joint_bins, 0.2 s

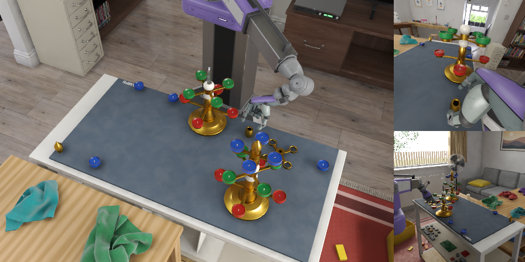R joints -58 77 191 -40 -101 164, 492 428 81, 51 -4 -86, -8 -100 0, 32, tips 15 12 122, 15 83 123, 6 36 86, -9 31 78, -18 32 71. Torso joints 686. Base. Camera 1427 774 1163, -56 -35 -76, -53 85 0

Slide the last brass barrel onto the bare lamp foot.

128 128 128 128 128 128 89 128 128 128 128 128 128 128 128 128 128 128 128 128 128 128 128 128 128 128
